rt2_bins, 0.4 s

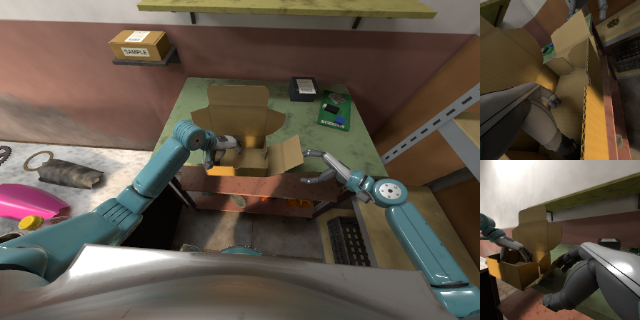R 423 -187 867, 6 80 -59, 93 16 31, 58, tips 15 10 124, 21 83 125, 4 84 125. L 486 74 816, 2 0 -100, -67 74 -1, 88, tips 16 5 124, 21 -97 126, 4 -97 124. Base. Head 4 57. Camera 139 4 1340, 54 4 -84, 7 -100 0

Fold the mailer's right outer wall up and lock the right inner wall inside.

0 141 138 142 99 101 173 99 128 128 128 128 128 128 128 128 128 128 128 128 128 128 128 25 128 128 128 128 128 128 128 128 128 128 128 128 128 128
